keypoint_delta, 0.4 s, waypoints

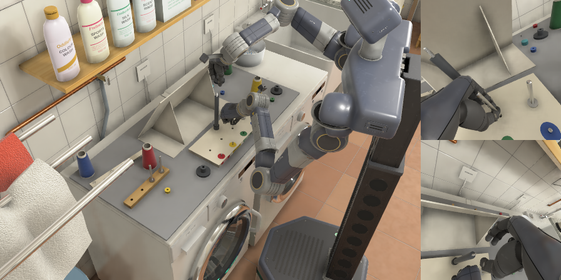R 27 951 1304, 1 100 0, -38 1 92, 32, tips 15 24 125, 24 70 126, 6 71 126, -10 40 66, -21 39 60. L 93 1160 1303, 6 98 21, 86 6 -50, 0, tips 16 -38 124, 16 -56 126, 7 -45 63, -10 -43 56, -22 -42 51. Base. Camera 1229, 0 70 72, 100 0 0

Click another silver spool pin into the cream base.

R500500500500500500500500500t500499500i500500500m500500500r500500500l500500500 L502511498497500503497499503t501489496i502511496m500500500r500501500l501500500 B500500500
